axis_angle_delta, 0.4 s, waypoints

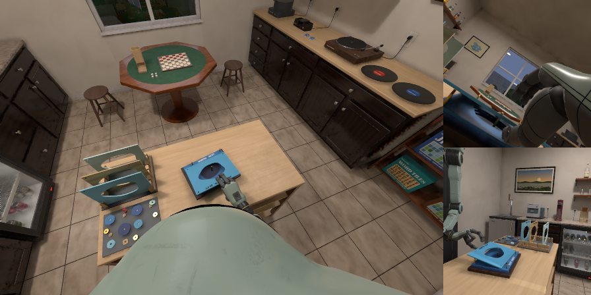R 486 -66 107, 75 31 -59, 54 22 81, 55, tips 19 19 148, 31 92 150, 8 95 150, -13 48 79. Base. Camera 103 -11 972, 59 -9 -80, -15 -99 0

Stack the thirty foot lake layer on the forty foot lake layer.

position: 0.7 0.7 4.0; rotation: -0.49 0.31 0.82 10.2; gripper: 6.4; thumb: 0.0 -0.5 0.0; index: 0.0 0.6 0.0; middle: 0.0 0.3 0.0; ring: 0.0 0.0 0.0
base: 0.0 0.0 0.0
